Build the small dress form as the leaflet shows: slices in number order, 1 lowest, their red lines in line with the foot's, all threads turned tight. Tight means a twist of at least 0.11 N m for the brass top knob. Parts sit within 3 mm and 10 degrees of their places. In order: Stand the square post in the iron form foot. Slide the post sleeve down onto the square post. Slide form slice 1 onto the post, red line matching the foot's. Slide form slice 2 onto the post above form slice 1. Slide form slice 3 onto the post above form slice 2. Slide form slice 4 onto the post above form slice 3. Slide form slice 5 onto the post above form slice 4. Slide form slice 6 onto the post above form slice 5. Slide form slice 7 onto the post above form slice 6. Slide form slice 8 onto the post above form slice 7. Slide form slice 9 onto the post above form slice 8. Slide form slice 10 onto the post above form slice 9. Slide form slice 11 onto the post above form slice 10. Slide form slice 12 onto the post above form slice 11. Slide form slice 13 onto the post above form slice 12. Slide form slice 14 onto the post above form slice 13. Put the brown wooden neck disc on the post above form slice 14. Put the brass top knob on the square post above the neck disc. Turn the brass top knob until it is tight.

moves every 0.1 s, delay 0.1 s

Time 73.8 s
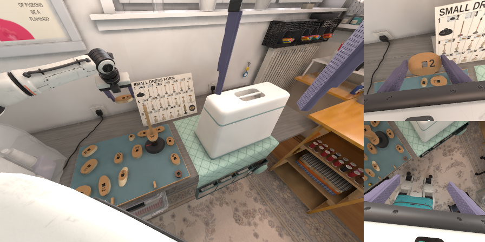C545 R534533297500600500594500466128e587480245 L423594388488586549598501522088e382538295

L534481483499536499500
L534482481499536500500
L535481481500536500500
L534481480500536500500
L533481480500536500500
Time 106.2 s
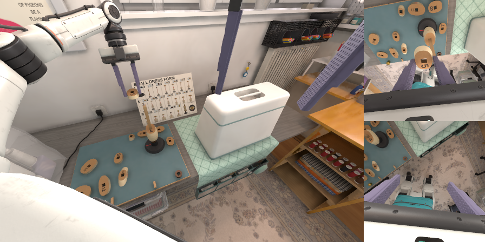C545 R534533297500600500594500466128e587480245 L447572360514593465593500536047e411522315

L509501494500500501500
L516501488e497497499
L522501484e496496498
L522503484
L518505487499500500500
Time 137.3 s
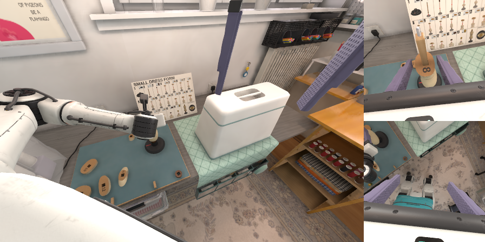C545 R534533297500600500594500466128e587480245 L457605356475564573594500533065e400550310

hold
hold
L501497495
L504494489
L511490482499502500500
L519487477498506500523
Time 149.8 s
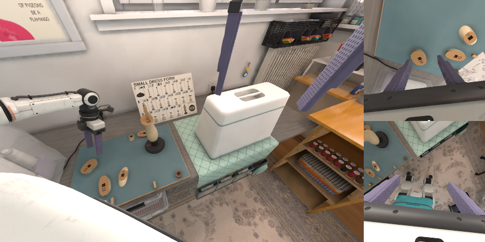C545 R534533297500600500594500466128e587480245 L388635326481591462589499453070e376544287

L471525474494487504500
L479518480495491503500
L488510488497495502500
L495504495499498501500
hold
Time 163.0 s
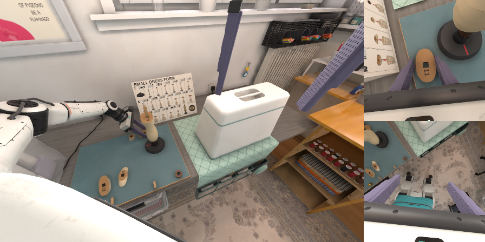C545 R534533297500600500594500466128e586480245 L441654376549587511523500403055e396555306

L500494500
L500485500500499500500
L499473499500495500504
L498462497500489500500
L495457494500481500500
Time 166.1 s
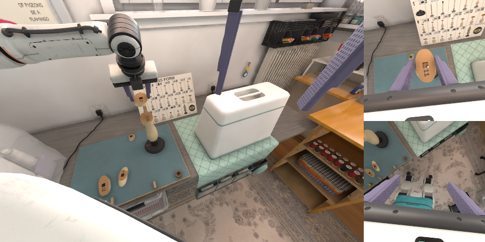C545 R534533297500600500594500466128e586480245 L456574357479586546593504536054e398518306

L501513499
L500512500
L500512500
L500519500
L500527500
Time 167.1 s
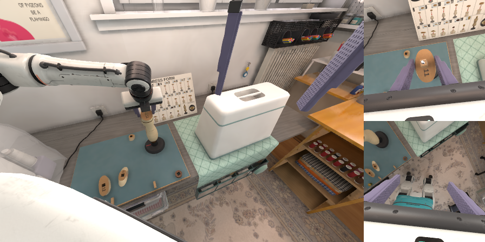C545 R534533297500600500594500466128e587480245 L457595356478586546593504536054e399525309

hold
hold
hold
hold
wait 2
L502497495
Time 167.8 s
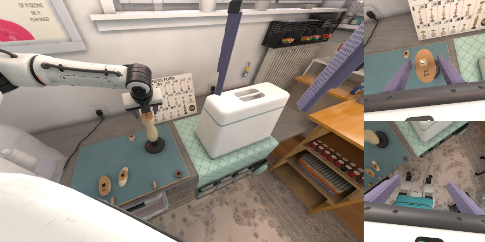C545 R534533297500600500594500466128e587480245 L457596356479586546593504536071e399525309

L504494489500501500500
L506493482500502500500
L504496477499504500535
L496512478498511500500
L488530481496518499500
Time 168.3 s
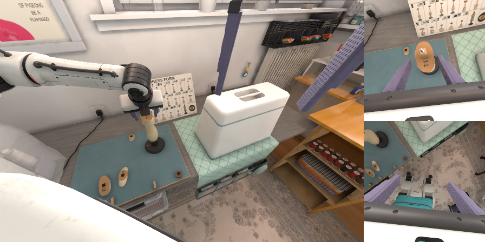C545 R534533297500600500594500466128e586480245 L459594348481587546595504530071e395526306

L480545483495522499500
L476551484495525499500
L473549481495526499500
L471544476495526500500
L469538470495526501500
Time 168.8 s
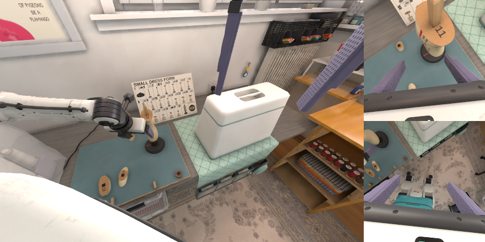C545 R534533297500600500594500466128e587480245 L446619337503591541599503485106e374539283

L466532465496527501500
L463527461496527502500
L461524457495526503500
L460522456495526503500e492493442
Re500501500 L461521456496526503500e497489453
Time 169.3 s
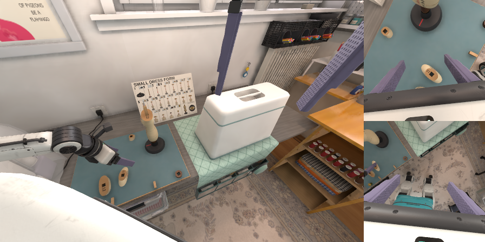C545 R534533297500600500594500466128e587480245 L429634318517594529582503443106e365540255

L464519460496524503500e501486468
L469516466496520503500e502486482
L479512476497514502500e501490490
L487507486498509501500
L494503493499505501500
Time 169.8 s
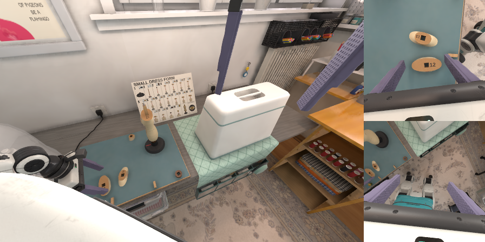C545 R534533297500600500594500466128e587480245 L411644298523596514552500414106e365533237

hold
hold
L500500501
hold
L500503500
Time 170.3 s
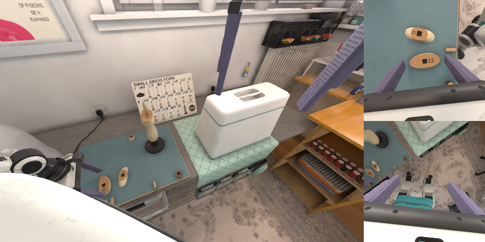C545 R534533297500600500594500466128e587480245 L410644297522597513549500413106e365533237

L500506500
L500511500
L500515500
L500517501
L499516501
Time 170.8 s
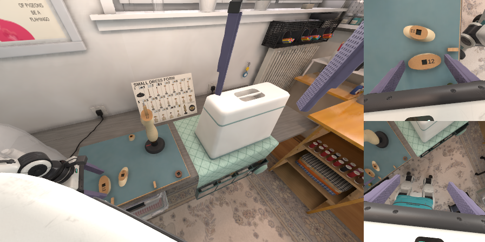C545 R534533297500600500594500466128e587480245 L410651297522597513549500413106e364534243

L500512500e500500514
L500507500500500500495e500497511
L500503499
L500501500
L500500500500500500495
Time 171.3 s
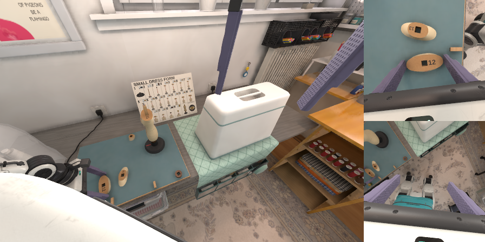C545 R534533297500600500594500466128e587480245 L410655297522597513549500413101e364534247

hold
L500500500500500500495
hold
hold
L500499500
L500492500500500500495
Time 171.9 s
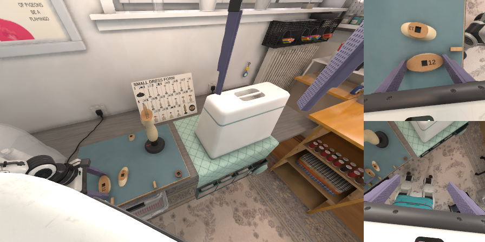C545 R534533297500600500594500466128e586480245 L410654297522597513549500413095e364534247

L501483501
L505471505500501500500
L510461511e501494484
L516454518500502500500e501499490
L522450525500503500500e500503502
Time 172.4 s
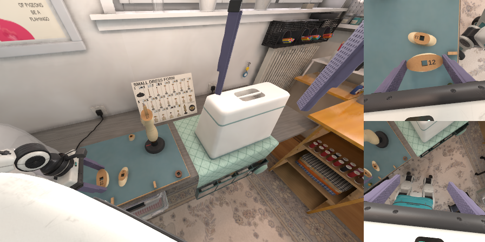C545 R534533297500600500594500466128e586480245 L414637302522597513548500412095e364531240

L525449527500503500500e500506513
L526449528500503499500e499509518
L525449528500503499500
L525449528500503500500
L525449529500503500500
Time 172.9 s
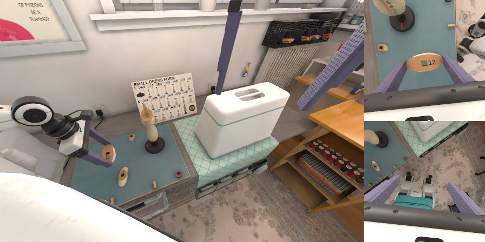C545 R534533297500600500594500466128e587480245 L427608317523597511543500410095e364535251

L525449529
L525449529500502499500
L525449528500503500500
L523454525500503500500
L520461522500502500500
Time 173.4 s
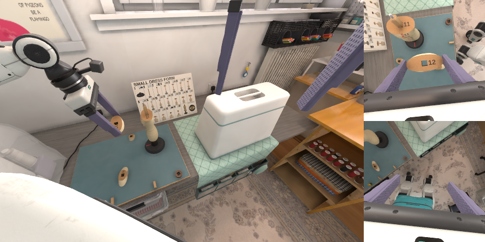C545 R534533297500600500594500466128e586480245 L440581332524597510538500407095e371536276

L514472516
L508484510500501500500
L504493504
hold
hold
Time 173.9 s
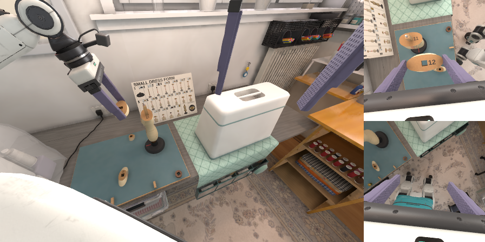C545 R534533297500600500594500466128e587480245 L444572336524597509536500407095e375536285

hold
L503500504
L508500509
L514501516e512496516
L519501522
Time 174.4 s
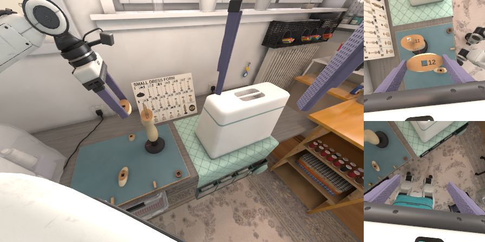C545 R534533297500600500594500466128e587480245 L448573340524597509536499407095e378535290

L522500526
L523502526
L520504522
L515506517
L508509510
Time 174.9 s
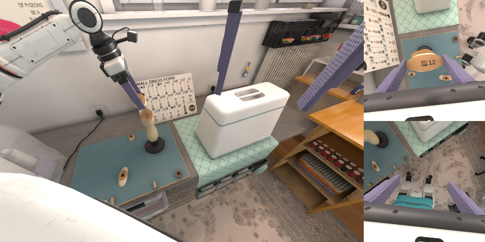C545 R534533297500600500594500466128e586480245 L458574352524597508536499407095e387534300

L503512504
L501512501
L500512500
L500515500
L500520500
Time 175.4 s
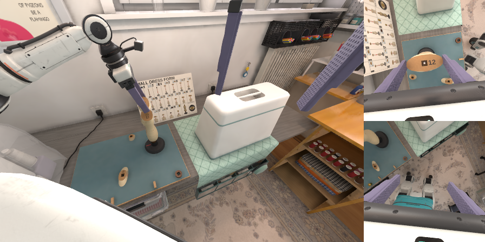C545 R534533297500600500594500466128e587480245 L460580354524597509536500407095e388536302

L500524500
L500527500
L500521500
L499511500500500500515
L500504500
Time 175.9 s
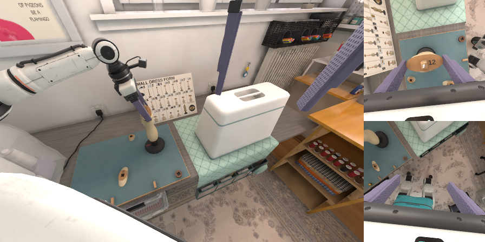C545 R534533297500600500594500466128e587480245 L460593354524597509536500407095e387540300

hold
hold
hold
hold
hold
hold
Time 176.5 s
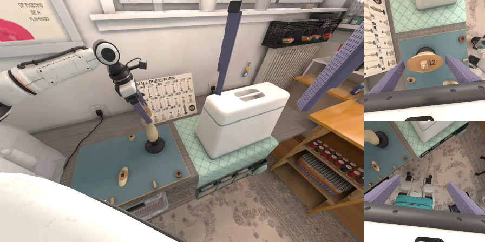C545 R534533297500600500594500466128e587480245 L460593354524597509536500407110e387540300

L495497498
L490495496
L483492493500498500500
L477493489498496501495
L475505482494490504500
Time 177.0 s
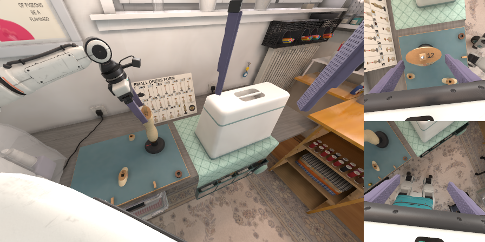C545 R534533297500600500594500466128e587480245 L454591352523597509538500408110e384540297

L477520475490483506500
L479534470487477507500
L480542466484473509495e494502494
L480545465483471510500
L481545465483471509495
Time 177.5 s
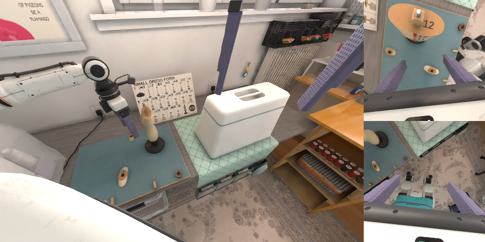C545 R534533297500600500594500466128e587480245 L442606336510599493572488432099e379540291

L482545463483471509500
L482544464483470509495
L483543465483470509500
L484542465484472509495
L486537469486475508500
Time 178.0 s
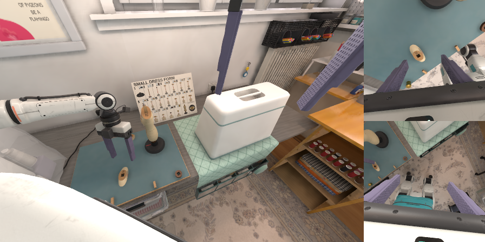C545 R534533297500600500594500466128e587480245 L431633314505592462599491492084e378545289

L488530475488479507495
L492521483492486505500
L496513489495492503495
hold
L500501499500499500495
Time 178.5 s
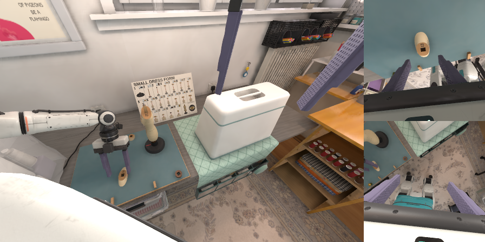C545 R534533297500600500594500466128e587480245 L427644305508586450598500517074e378548289

hold
L499500500500500500495
hold
L500500500500501500495
hold
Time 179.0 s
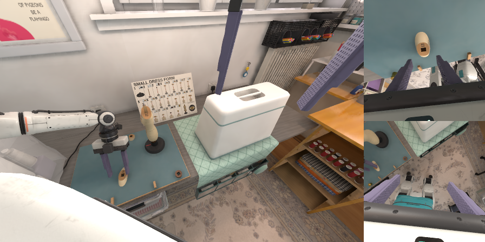C545 R534533297500600500594500466128e587480245 L427644305509587451598500518059e378548289

L501500500500500500495
hold
L500501501
L500503501
L500508500
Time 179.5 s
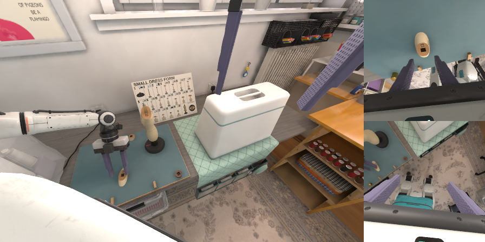C545 R534533297500600500594500466128e586480245 L427644305509587451598500517054e379549289

L499513500
L499516500500500500497
L500518500
L500516500
L500510500
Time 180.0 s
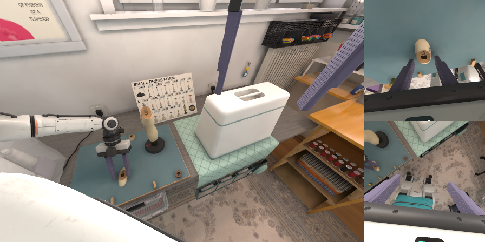C545 R534533297500600500594500466128e586480245 L427653305509586450598500517054e381552291

L500505501501500500496
L500502501501500500496
hold
L500500500500500500496
hold
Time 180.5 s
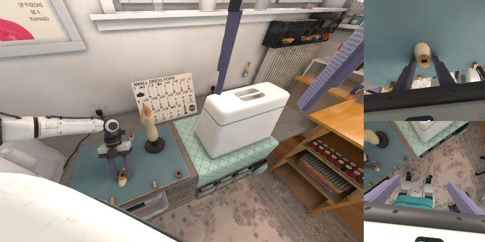C545 R534533297500600500594500466128e586480245 L427654305508587451599500517043e381553292

L500500500500499500496
hold
L500500500500500500496
hold
L500500500500500500496
L500497500500500500505
L500490500
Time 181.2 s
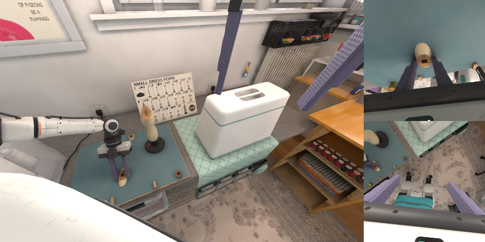C545 R534533297500600500594500466128e586480245 L427654305509587451598500518040e381552291

L502481498500503500500e497490499
L506472495499509500500
L512467491499518500500
L518468486499528500500
L522469483499534500500
